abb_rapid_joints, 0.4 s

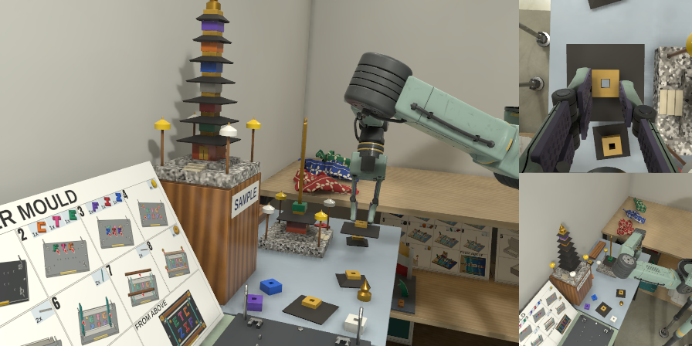R joints -42 112 92 128 72 98 -3, 559 -48 103, -7 39 -92, 98 18 0, 27. Torso joints 609. Base. Camera 300 1048 427, 43 -88 -21, -89 -45 5
MoveAbsJ [-42.4,112.3,92.4,127.6,72.3,98.2,-2.9], vmax, fine, tool0;
g_MoveTo 27.1;
Set_torso [609.1];
Set_base [0.0,0.0,0.0];

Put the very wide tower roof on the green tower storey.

MoveAbsJ [-42.9,116.3,78.6,125.6,70.2,105.1,21.4], vmax, fine, tool0;
g_MoveTo 17.5;
